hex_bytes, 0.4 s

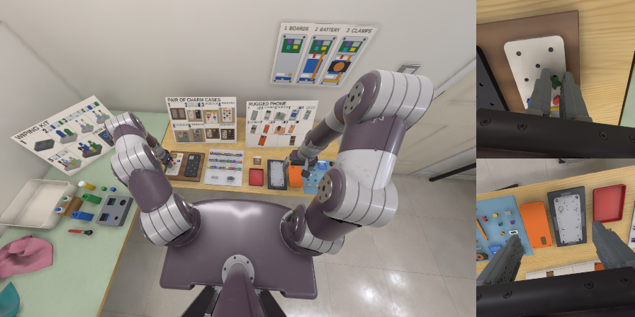R 265 660 313, 0 100 0, -100 0 6, 94. L -419 858 428, 0 100 0, -93 0 38, 17. Base. Camera 1710, 0 88 48, 100 0 0

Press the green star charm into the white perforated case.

8008008008008008000008097FB891800800800FF5800800800
